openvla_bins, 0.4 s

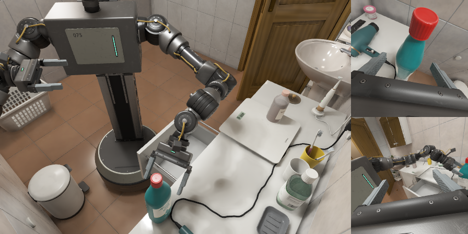R -380 -143 739, 98 -7 18, 17 77 -62, 110. L -40 212 716, -36 93 -4, -89 -34 29, 110. Camera 1700, 1 -67 -74

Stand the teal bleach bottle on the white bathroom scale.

128 128 128 128 128 128 255 117 153 128 128 128 128 254
